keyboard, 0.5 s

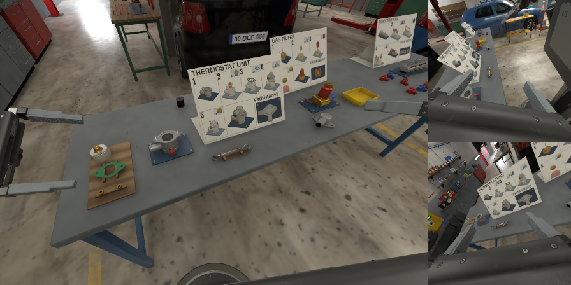R 359 221 308, -61 38 70, 79 36 49, 110. L -251 232 192, 89 36 29, 15 38 -91, 110. Base. Head -7 48. Camera 1432, 0 74 67, 100 0 0

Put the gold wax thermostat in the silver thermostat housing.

L> a25 f26 w30 k5 q8 j2 x40
